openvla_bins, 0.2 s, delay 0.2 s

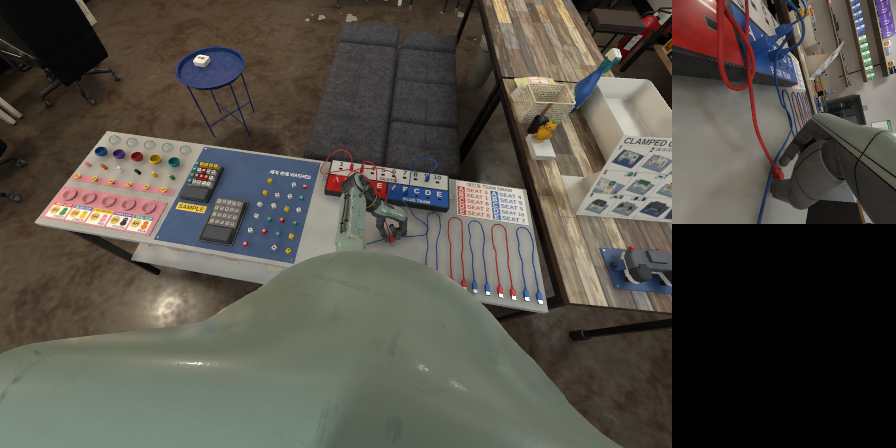R 208 47 994, 13 86 50, 98 -17 3, 11, tips 19 35 149, 21 78 150, 8 52 89, -14 49 80. Base. Camera 921, 0 -47 -88

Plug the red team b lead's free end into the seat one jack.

128 128 128 128 128 128 9 128 131 128 129 125 128 128 128 128 128 128 128 128 128 128
